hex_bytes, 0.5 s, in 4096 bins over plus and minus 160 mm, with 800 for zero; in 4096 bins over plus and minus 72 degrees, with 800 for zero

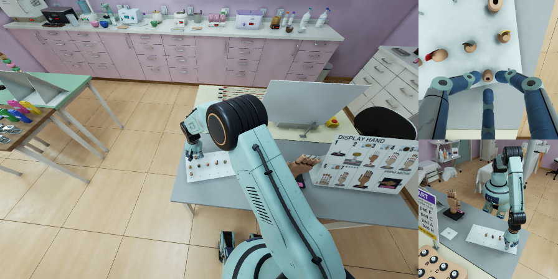R -81 718 412, 0 100 0, -81 0 59, 27, tips 0 -21 146, 18 10 147, -19 11 147. Base. Camera 763, 0 81 59, 100 0 0

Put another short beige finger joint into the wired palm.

7FB801890800800800D3280081F8007DE7EC7FE81D7E9801800800800
